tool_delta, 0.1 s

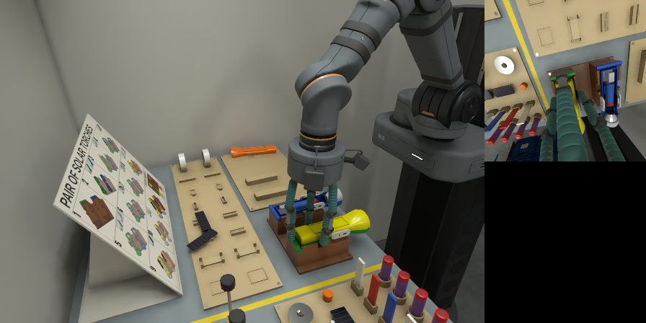R 112 450 511, -4 100 -1, -73 -2 68, 60. Base. Camera 1324, -3 48 88, 100 6 0

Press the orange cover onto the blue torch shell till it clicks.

R500500496 B500500500
